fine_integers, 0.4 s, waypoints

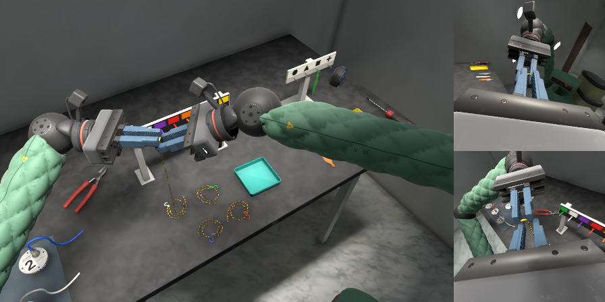R 308 443 348, -20 86 -47, 97 22 0, 17. L 299 457 370, 22 -97 4, -98 -22 2, 11. Camera -78 190 845, 62 19 -76, 29 -96 0
30760,44295,34776,-13509,-16959,-8081,1664,29865,45707,36952,13478,-10593,13800,1142

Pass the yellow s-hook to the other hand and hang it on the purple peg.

30715,44285,34820,-13508,-16964,-8092,1064,29865,45750,36946,13480,-10594,13788,910
